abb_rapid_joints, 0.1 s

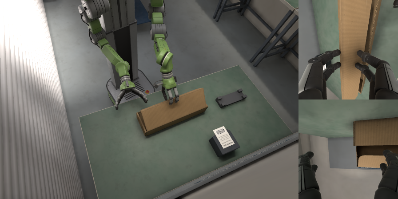R joints -4 -46 41 97 -47 -30 -26, 522 -257 970, 93 -29 -22, 30 95 0, 126, tips 19 -90 137, 18 89 137, -18 89 137, -18 -89 137. L joints -29 5 63 45 20 -100 49, 632 -57 1016, 53 -8 -85, -83 13 -53, 40, tips 18 29 147, 18 -27 146, -18 -27 147, -18 26 146. Torso joints 748. Base. Camera 965 -473 1936, -38 29 -88, 55 84 4
T_ROB_R: MoveAbsJ [-4.1,-46.0,41.5,97.0,-47.1,-30.3,-25.8], vmax, fine, tool0;
T_ROB_R: g_MoveTo 126.1;
T_ROB_R: Set_thumb [18.6,-89.5,136.8];
T_ROB_R: Set_index [18.4,89.5,136.8];
T_ROB_R: Set_middle [-18.4,89.3,136.7];
T_ROB_R: Set_ring [-18.4,-89.1,136.6];
T_ROB_L: MoveAbsJ [-29.1,5.4,63.5,44.5,19.8,-99.7,49.3], vmax, fine, tool0;
T_ROB_L: g_MoveTo 40.3;
T_ROB_L: Set_thumb [18.0,29.1,146.6];
T_ROB_L: Set_index [18.4,-27.3,146.5];
T_ROB_L: Set_middle [-18.4,-27.1,146.5];
T_ROB_L: Set_ring [-18.4,26.3,145.5];
Set_torso [748.5];
Set_base [0.0,0.0,0.0];

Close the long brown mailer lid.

T_ROB_R: MoveAbsJ [-4.1,-45.9,41.5,96.9,-47.0,-30.4,-25.9], vmax, fine, tool0;
T_ROB_R: Set_thumb [18.6,-89.7,137.0];
T_ROB_R: Set_index [18.4,89.7,137.0];
T_ROB_R: Set_middle [-18.4,88.9,137.4];
T_ROB_R: Set_ring [-18.4,-89.9,136.9];
T_ROB_L: MoveAbsJ [-29.4,0.3,61.8,49.7,15.0,-91.4,46.4], vmax, fine, tool0;
T_ROB_L: g_MoveTo 38.5;
T_ROB_L: Set_thumb [17.9,27.8,146.5];
T_ROB_L: Set_index [18.4,-26.6,146.4];
T_ROB_L: Set_middle [-18.4,-26.7,146.4];
T_ROB_L: Set_ring [-18.4,27.3,147.5];
Set_base [-0.1,0.0,0.0];
